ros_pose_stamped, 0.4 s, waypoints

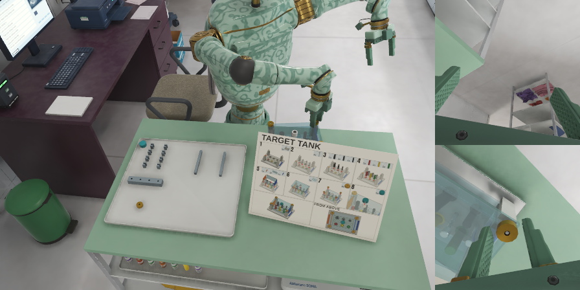R 484 15 112, 2 0 -100, -28 96 0, 36. L 428 378 231, 38 0 -92, 0 100 0, 110. Base. Camera 1189 -738 1056, -62 28 -73, 49 87 -8
right_pose: {position: {x: 0.4838, y: 0.0145, z: 0.1121}, orientation: {x: -0.142, y: 0.990, z: 0.001, w: 0.012}}
right_gripper: {position: 0.0360}
left_pose: {position: {x: 0.4279, y: 0.3783, z: 0.2311}, orientation: {x: -0.002, y: 0.981, z: -0.002, w: 0.196}}
left_gripper: {position: 0.1100}
base: {forward: 0.0000, left: 0.0000, turn_left: 0.000}

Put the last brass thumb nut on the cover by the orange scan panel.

right_pose: {position: {x: 0.4830, y: 0.0130, z: 0.1280}, orientation: {x: -0.145, y: 0.989, z: 0.000, w: 0.012}}
right_gripper: {position: 0.0390}
left_pose: {position: {x: 0.4279, y: 0.3781, z: 0.2311}, orientation: {x: -0.002, y: 0.981, z: -0.002, w: 0.196}}
base: {forward: 0.0000, left: -0.0001, turn_left: 0.000}
